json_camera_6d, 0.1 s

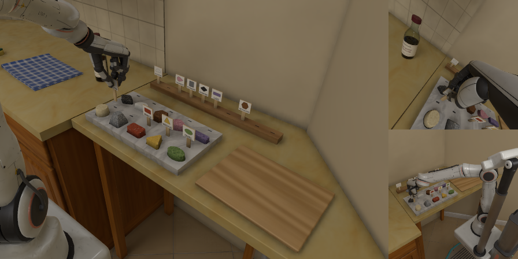R -285 -170 1025, 1 77 63, 62 -50 60, 0, tips 21 56 176, 34 77 178, 9 77 178, -15 61 79, -31 59 72. Base. Camera 604, 4 -81 -58
{"arm": {"position": [-0.285, -0.170, 1.025], "rotation": [-0.782, -0.387, 0.489, 0.623, -0.502, 0.599], "gripper": 0.000, "thumb": [0.021, 0.056, 0.176], "index": [0.034, 0.077, 0.178], "middle": [0.009, 0.077, 0.178], "ring": [-0.015, 0.061, 0.079], "little": [-0.031, 0.059, 0.072]}, "base": [0.000, 0.000, 0.000]}

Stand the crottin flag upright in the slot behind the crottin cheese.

{"arm": {"position": [-0.290, -0.157, 1.034], "rotation": [-0.783, -0.391, 0.484, 0.622, -0.497, 0.605], "gripper": 0.000, "thumb": [0.022, 0.066, 0.173], "index": [0.033, 0.073, 0.176], "middle": [0.008, 0.073, 0.176], "ring": [-0.015, 0.061, 0.079], "little": [-0.031, 0.059, 0.073]}, "base": [0.000, 0.000, 0.000]}
